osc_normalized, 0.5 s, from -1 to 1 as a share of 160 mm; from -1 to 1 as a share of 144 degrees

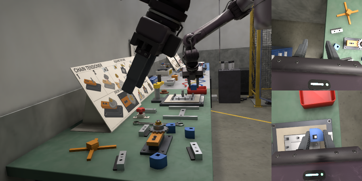R 361 -572 81, 0 -50 -87, -100 0 0, 33. L 413 349 253, 50 0 -87, 0 -100 0, 48. Base. Camera 275 752 319, 31 -93 -18, -95 -30 -8

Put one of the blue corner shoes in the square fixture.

[0.001, -0.002, -0.059, 0.000, 0.000, 0.000, 0.64, -0.002, 0.001, 0.001, 0.000, 0.000, 0.000, 0.13, 0.000, 0.000, 0.000]
